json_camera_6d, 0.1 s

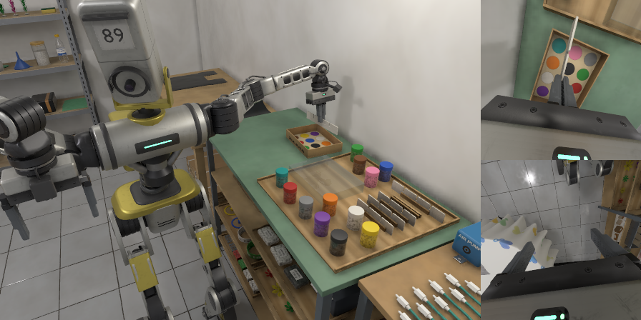R -339 114 636, 5 86 51, 88 -28 39, 110. L 335 -169 1396, 13 92 37, -89 27 -36, 2. Base. Camera 705, -5 -86 -51
{"right": {"position": [-0.339, 0.114, 0.636], "rotation": [-0.475, -0.432, 0.767, 0.879, -0.281, 0.386], "gripper": 0.110}, "left": {"position": [0.335, -0.169, 1.396], "rotation": [0.429, 0.282, -0.858, -0.894, 0.268, -0.359], "gripper": 0.002}, "base": [0.000, 0.000, 0.000]}

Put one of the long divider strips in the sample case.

{"right": {"position": [-0.339, 0.114, 0.636], "rotation": [-0.475, -0.432, 0.767, 0.879, -0.281, 0.386], "gripper": 0.110}, "left": {"position": [0.332, -0.154, 1.422], "rotation": [0.429, 0.289, -0.856, -0.894, 0.268, -0.358], "gripper": 0.000}, "base": [0.000, 0.000, 0.000]}
